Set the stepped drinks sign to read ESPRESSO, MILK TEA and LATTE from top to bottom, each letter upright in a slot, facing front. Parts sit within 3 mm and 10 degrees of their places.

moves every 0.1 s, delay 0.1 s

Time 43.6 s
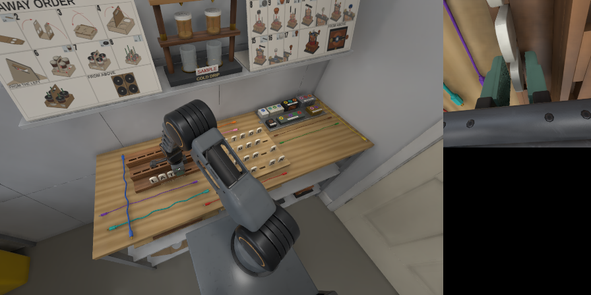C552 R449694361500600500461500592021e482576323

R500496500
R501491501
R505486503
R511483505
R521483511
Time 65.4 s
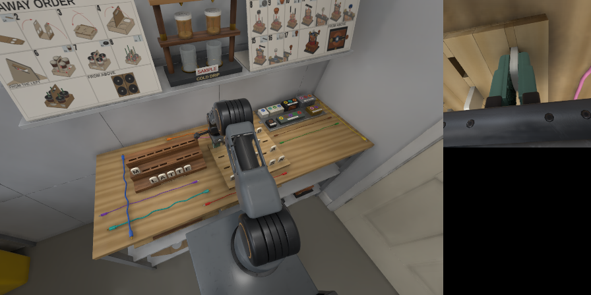C552 R493695404500600500461500592007e509588344

R500491500
R499483499
R497475498
R490468495
R483465491
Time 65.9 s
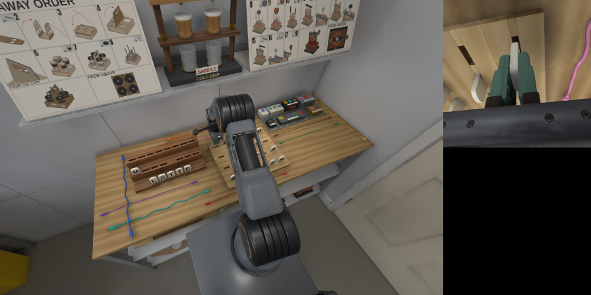C552 R491684403500600500461500592007e508580340

R475465486
R468468483
R462475480
R459483477
R457490477
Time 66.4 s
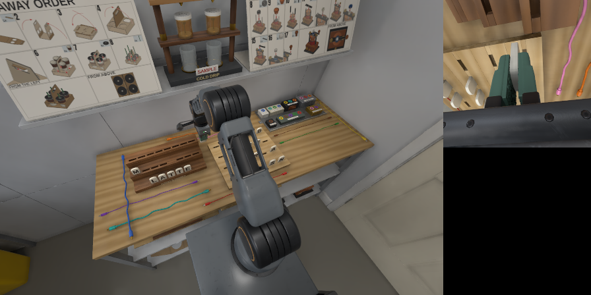C552 R475670394500600501461500592007e503571333

R454495476
R453498475
R453498474
R454498475
R453499475
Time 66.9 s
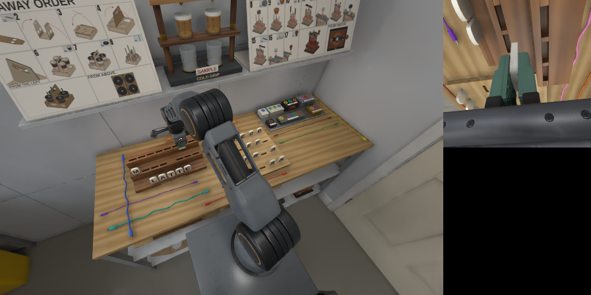C552 R447667379500600500461500592007e489569324

R453500475
R453500475
R454501475
R454502475
R459502478
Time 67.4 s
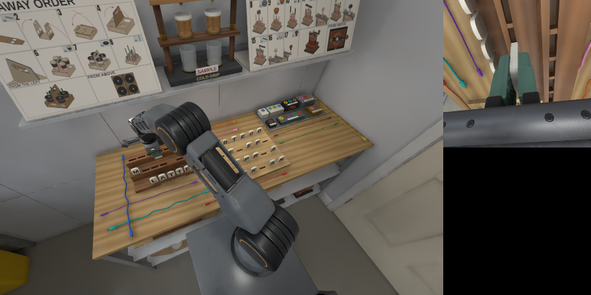C552 R424668367501600500461500592007e479574319

R465503481
R475502486
R485501492
R494500497
hold
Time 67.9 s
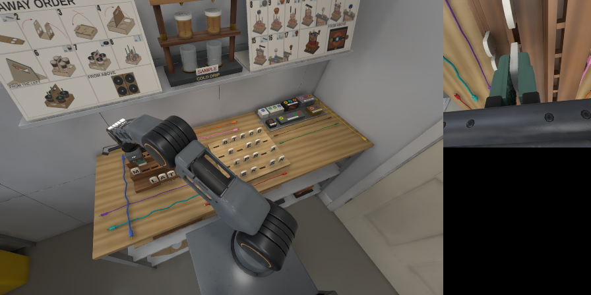C552 R409669359500600500461500592007e471581315

hold
R501510500
R501519500
R500524500
R500523500
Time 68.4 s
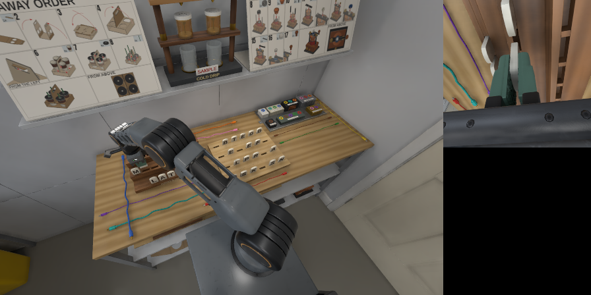C552 R409674359500600500461500592007e470583315

R500518500
R500513500
R500510500
R500509500
R500505500
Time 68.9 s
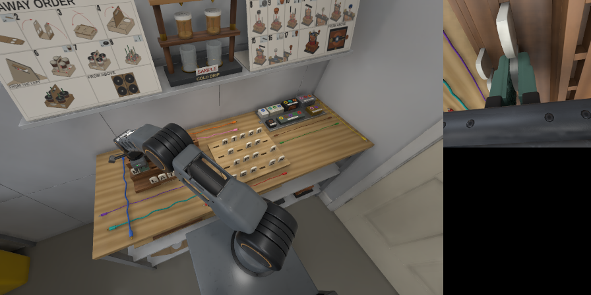C552 R409683359500600500461500592007e468588316

hold
hold
R500501500500500500514
hold
hold
hold
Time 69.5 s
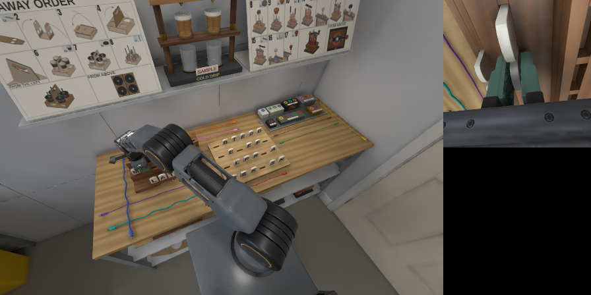C552 R409684359500600501461500592017e468589317

hold
hold
hold
hold
hold
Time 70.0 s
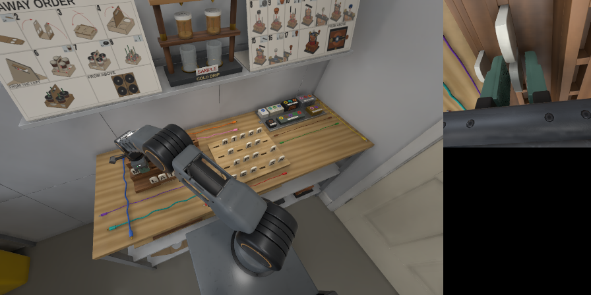C552 R409684359500600501461500592021e468589317

hold
R501499500
R501496500
R501491500
R503485501
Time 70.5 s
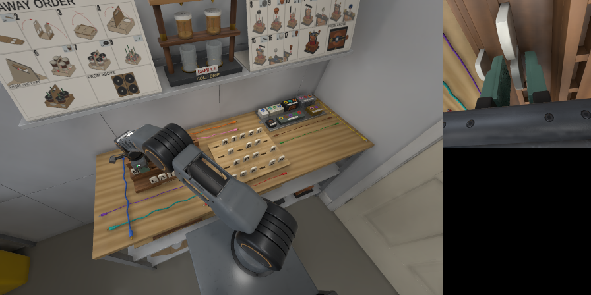C552 R410683359500600501461500592021e468589316

R507480501
R518480503
R529484505
R539490506
R547495507
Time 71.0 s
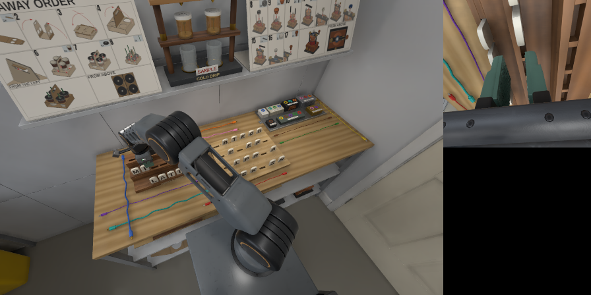C552 R419673361500600501461499592021e473578316

R552498508
R553499508
R552501508
R552502508
R552503508
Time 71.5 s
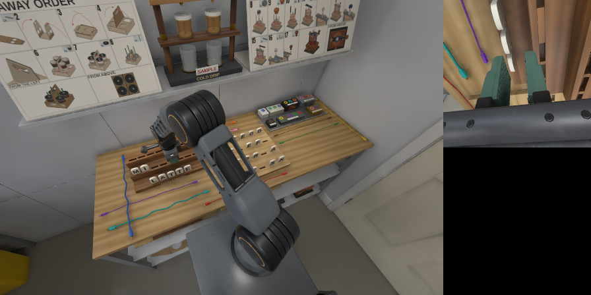C552 R448673365500600500461499592021e487565318

R552504507
R552505508
R551507508
R551508508
R552509508
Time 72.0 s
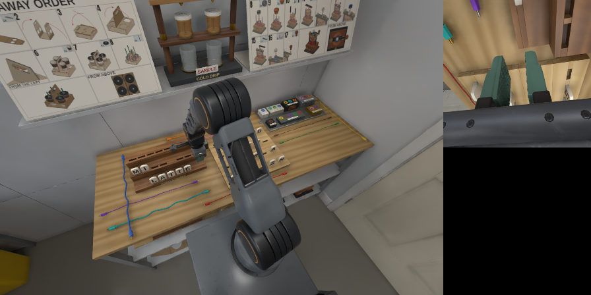C552 R477676369500600500461500592021e500560321

R552510508
R551511508
R551512507
R550512507
R545511507
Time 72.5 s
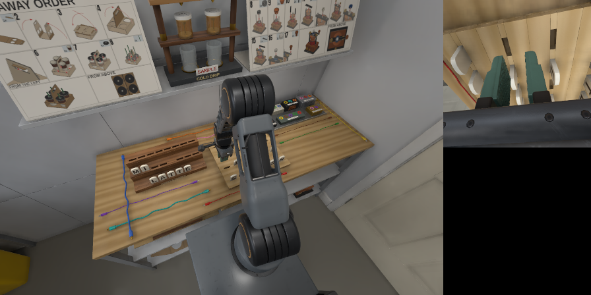C552 R505682373499600500461500592021e514560327

R539510506
R527507504
R516505502
R507502501
hold
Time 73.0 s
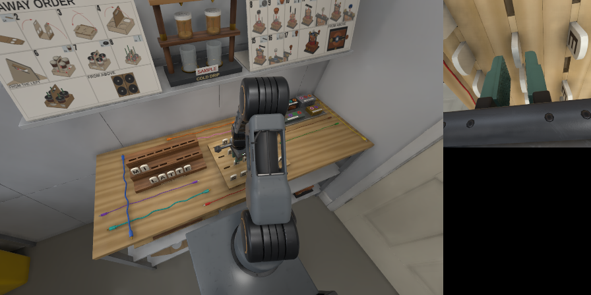C552 R521686375500600500461500592021e523563331

hold
hold
hold
R500512500
R500522500
R500523501
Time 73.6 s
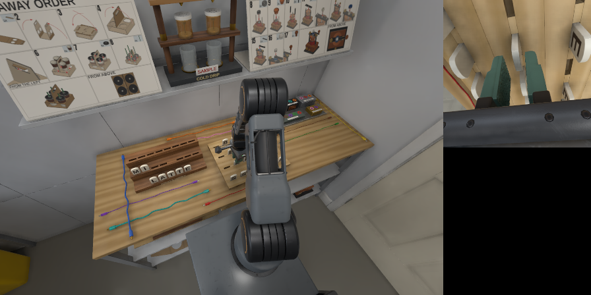C552 R521689375500600500461500592021e524565333

R500517500
R500510499
hold
hold
hold
R500500500500500500479
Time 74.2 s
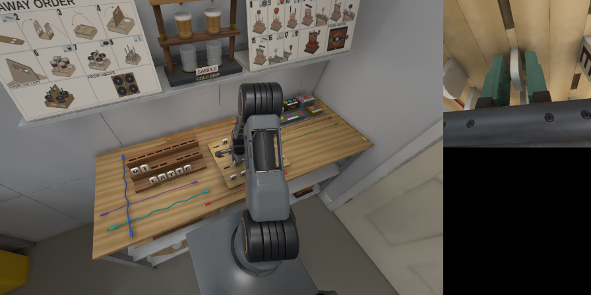C552 R521695375500600500461500592021e523570337

hold
hold
hold
hold
hold
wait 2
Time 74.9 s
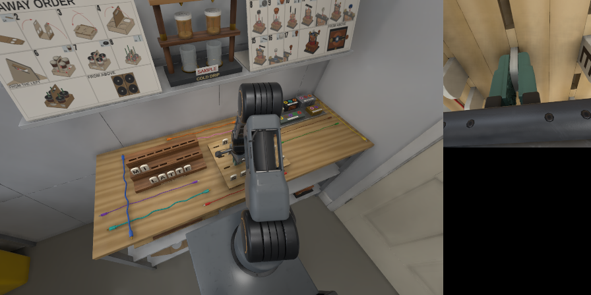C552 R521695375500600500461500592007e523570337

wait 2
R500496500
R500490500
R498483500
R495476500
R487473498
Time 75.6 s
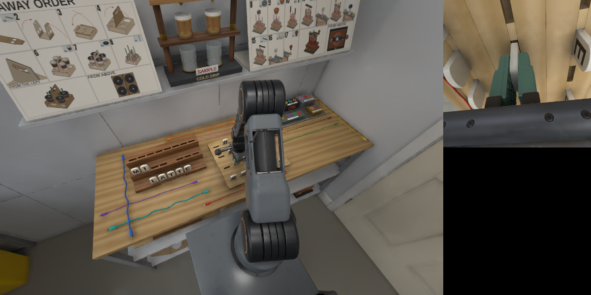C552 R520690375500600500461500592007e523567334

R476474497
R464478496
R454482495
R449485494
R447486493
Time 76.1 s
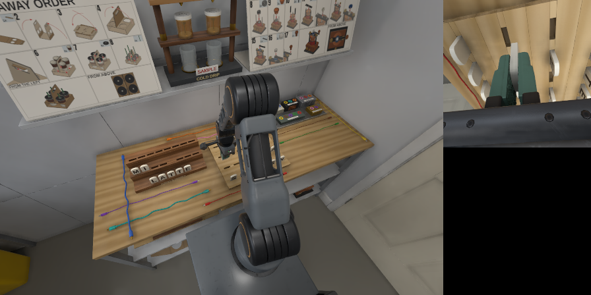C552 R502677373500600501461500592007e515559326

R446488493
R445489494
R446490494
R446491494
R446493493
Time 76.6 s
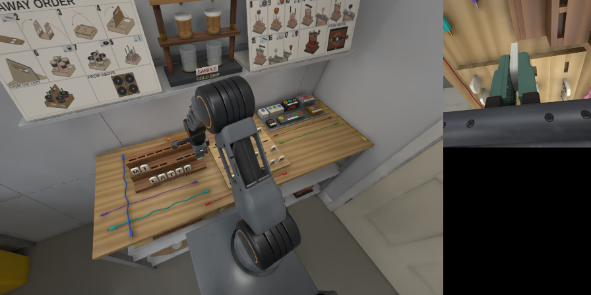C552 R469671369500600501461500592007e499559319

R445495493
R445496494
R446497494
R445498493
R446499493
